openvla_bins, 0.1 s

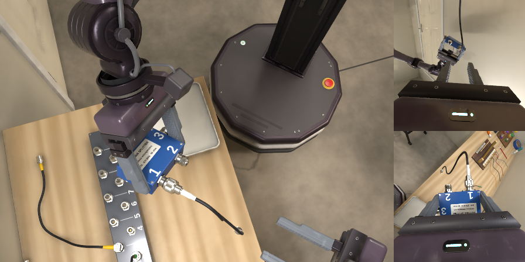R -54 44 579, 25 77 58, -46 62 -63, 89. L 107 145 524, -88 -43 22, -48 84 -26, 38. Camera 895, 0 -29 -96

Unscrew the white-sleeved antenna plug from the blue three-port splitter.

128 128 128 128 128 128 162 128 128 128 128 128 128 90
